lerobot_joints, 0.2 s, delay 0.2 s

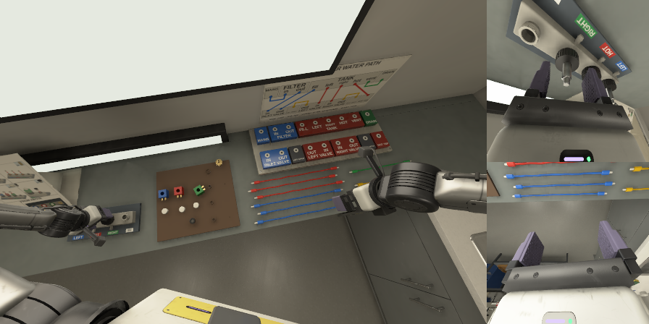R joints -46 139 18 135 84 -37 46, 370 -269 331, 6 5 -100, 52 -85 -1, 94. L joints -57 104 -28 112 2 -21 -31, 149 564 97, 8 10 -99, -76 65 0, 56. Torso joints 613. Base. Head 12 69. Camera 215 12 836, 36 8 -93, 21 -98 0
{"right_j1.pos": -46.2, "right_j2.pos": 138.6, "right_j3.pos": 18.1, "right_j4.pos": 135.0, "right_j5.pos": 84.1, "right_j6.pos": -37.4, "right_j7.pos": 45.5, "right_grip.pos": 100, "left_j1.pos": -57.1, "left_j2.pos": 104.4, "left_j3.pos": -27.7, "left_j4.pos": 112.0, "left_j5.pos": 2.5, "left_j6.pos": -21.0, "left_j7.pos": -30.7, "left_grip.pos": 59, "t1.pos": 612.7, "forward.pos": 0.0, "left.pos": 0.0, "turn_left.pos": 0.0, "pan.pos": 12.1, "tilt.pos": 68.7}

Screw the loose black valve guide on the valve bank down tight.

{"right_j1.pos": -46.2, "right_j2.pos": 138.6, "right_j3.pos": 18.2, "right_j4.pos": 135.0, "right_j5.pos": 84.1, "right_j6.pos": -37.3, "right_j7.pos": 45.5, "right_grip.pos": 100, "left_j1.pos": -62.5, "left_j2.pos": 108.9, "left_j3.pos": -24.5, "left_j4.pos": 109.0, "left_j5.pos": 9.4, "left_j6.pos": -10.4, "left_j7.pos": -33.1, "left_grip.pos": 59, "t1.pos": 613.3, "forward.pos": 0.0, "left.pos": 0.0, "turn_left.pos": 0.0, "pan.pos": 12.1, "tilt.pos": 68.7}
